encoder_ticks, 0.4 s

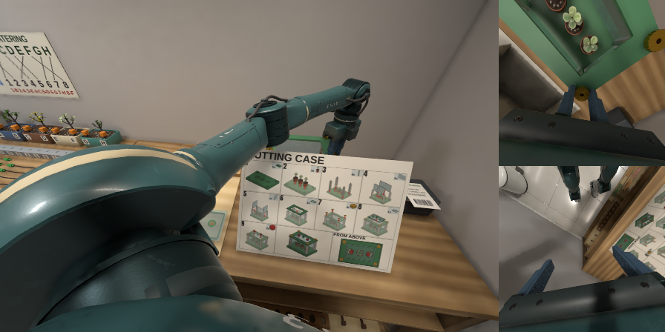R joints 131 39 -94 114 -52 97 -104, 329 -126 383, 0 0 -100, 0 100 0, 110. L joints 85 25 -74 33 -104 94 90, 639 320 171, 0 0 -100, 99 -13 0, 25. Torso joints 483. Base. Head 53 38. Camera 81 68 543, 47 62 -62, 80 -61 0
3535,2494,980,3345,1454,3152,866,110,3021,2330,1206,2428,866,3120,3073,25,483,0,0,2048,2648,2485

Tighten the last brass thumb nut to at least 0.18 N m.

3535,2493,980,3343,1454,3152,866,110,3025,2335,1182,2437,884,3111,2489,0,483,0,0,2048,2647,2485
